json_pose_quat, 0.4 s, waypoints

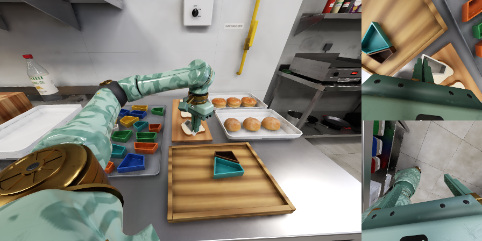R 348 -329 1088, 0 0 -100, -1 -100 0, 110. L 467 344 990, 0 0 -100, 1 100 0, 3. Base. Head 50 34. Camera 161 68 1302, 53 64 -56, 77 -64 0
{"right": {"position": [0.348, -0.329, 1.088], "rotation": [0.001, 1.000, -0.003, 0.000], "gripper": 0.110}, "left": {"position": [0.467, 0.344, 0.990], "rotation": [0.000, 0.004, 1.000, -0.001], "gripper": 0.003}, "base": [0.000, 0.000, 0.000], "head": [0.878, 0.592]}

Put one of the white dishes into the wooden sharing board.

{"right": {"rotation": [0.001, 1.000, -0.003, 0.001]}, "left": {"position": [0.453, 0.221, 0.983], "rotation": [-0.111, -0.254, 0.960, -0.036], "gripper": 0.000}}
